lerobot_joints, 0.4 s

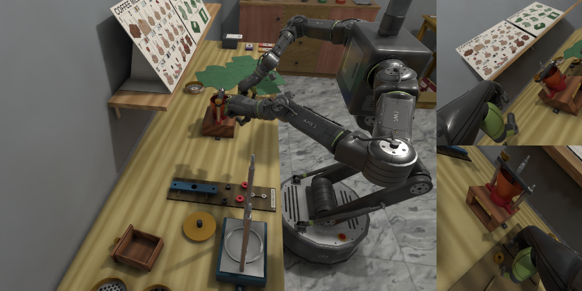R joints 78 50 -100 115 41 -55 64, 475 -146 62, 0 0 -100, 95 31 0, 24, tips 15 19 124, 15 74 125, 6 43 74, -10 40 66, -22 39 60. L joints 75 74 -82 123 41 -28 46, 511 213 218, 44 -24 -87, -76 41 -50, 12, tips 17 -27 106, 18 -66 108, 6 -44 74, -10 -40 66, -22 -39 60. Torso joints 361. Base. Camera 448 977 760, 11 -74 -66, -99 -14 0
{"right_j1.pos": 78.4, "right_j2.pos": 50.0, "right_j3.pos": -99.9, "right_j4.pos": 115.3, "right_j5.pos": 41.0, "right_j6.pos": -55.2, "right_j7.pos": 64.0, "right_grip.pos": 25, "right_thumb_x.pos": 14.8, "right_thumb_y.pos": 19.3, "right_thumb_z.pos": 123.8, "right_index_x.pos": 15.1, "right_index_y.pos": 73.9, "right_index_z.pos": 125.3, "right_middle_x.pos": 6.3, "right_middle_y.pos": 43.2, "right_middle_z.pos": 74.0, "right_ring_x.pos": -10.0, "right_ring_y.pos": 40.0, "right_ring_z.pos": 66.1, "right_little_x.pos": -21.7, "right_little_y.pos": 39.3, "right_little_z.pos": 59.7, "left_j1.pos": 75.1, "left_j2.pos": 74.3, "left_j3.pos": -81.9, "left_j4.pos": 122.7, "left_j5.pos": 41.3, "left_j6.pos": -27.7, "left_j7.pos": 46.4, "left_grip.pos": 13, "left_thumb_x.pos": 17.2, "left_thumb_y.pos": -27.4, "left_thumb_z.pos": 106.0, "left_index_x.pos": 17.8, "left_index_y.pos": -66.0, "left_index_z.pos": 107.7, "left_middle_x.pos": 6.4, "left_middle_y.pos": -43.8, "left_middle_z.pos": 74.0, "left_ring_x.pos": -10.1, "left_ring_y.pos": -40.4, "left_ring_z.pos": 65.7, "left_little_x.pos": -21.5, "left_little_y.pos": -39.5, "left_little_z.pos": 59.8, "t1.pos": 360.6, "forward.pos": 0.0, "left.pos": 0.0, "turn_left.pos": 0.0}

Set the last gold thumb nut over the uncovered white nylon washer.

{"right_j1.pos": 78.3, "right_j2.pos": 49.7, "right_j3.pos": -99.8, "right_j4.pos": 114.9, "right_j5.pos": 41.0, "right_j6.pos": -55.2, "right_j7.pos": 64.0, "right_grip.pos": 26, "right_thumb_x.pos": 14.9, "right_thumb_y.pos": 19.1, "right_thumb_z.pos": 123.8, "right_index_x.pos": 15.2, "right_index_y.pos": 74.4, "right_index_z.pos": 125.2, "right_middle_x.pos": 6.2, "right_middle_y.pos": 43.2, "right_middle_z.pos": 74.1, "right_ring_x.pos": -10.0, "right_ring_y.pos": 40.1, "right_ring_z.pos": 66.2, "right_little_x.pos": -21.5, "right_little_y.pos": 39.3, "right_little_z.pos": 59.7, "left_j1.pos": 75.1, "left_j2.pos": 74.3, "left_j3.pos": -81.9, "left_j4.pos": 122.7, "left_j5.pos": 41.3, "left_j6.pos": -27.7, "left_j7.pos": 46.5, "left_grip.pos": 13, "left_thumb_x.pos": 17.2, "left_thumb_y.pos": -27.4, "left_thumb_z.pos": 106.0, "left_index_x.pos": 18.1, "left_index_y.pos": -65.9, "left_index_z.pos": 107.6, "left_middle_x.pos": 6.4, "left_middle_y.pos": -43.8, "left_middle_z.pos": 74.1, "left_ring_x.pos": -10.2, "left_ring_y.pos": -40.6, "left_ring_z.pos": 65.3, "left_little_x.pos": -21.3, "left_little_y.pos": -39.5, "left_little_z.pos": 59.9, "t1.pos": 360.6, "forward.pos": -0.1, "left.pos": -0.1, "turn_left.pos": 0.0}
